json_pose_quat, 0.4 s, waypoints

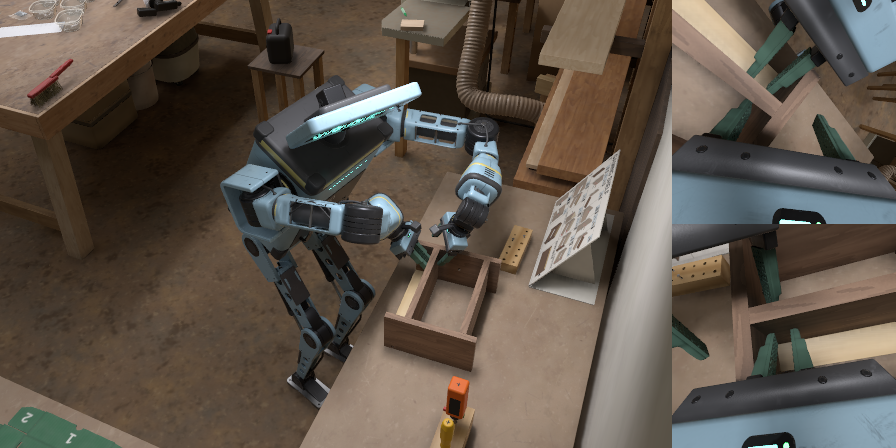R 407 59 869, 64 22 -73, 32 -95 -1, 20. L 418 110 893, -44 -4 -90, -68 66 31, 86. Base. Camera 1157 -1118 2312, -50 54 -68, 76 65 -5
{"right": {"position": [0.407, 0.059, 0.869], "rotation": [0.063, -0.920, -0.148, -0.359], "gripper": 0.020}, "left": {"position": [0.418, 0.110, 0.893], "rotation": [0.214, 0.404, -0.886, -0.077], "gripper": 0.086}, "base": [0.000, 0.000, 0.000]}

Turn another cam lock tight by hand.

{"right": {"position": [0.429, 0.063, 0.873], "rotation": [0.065, -0.911, -0.142, -0.383]}, "left": {"position": [0.398, 0.104, 0.883], "rotation": [0.248, 0.365, -0.892, -0.097], "gripper": 0.084}}
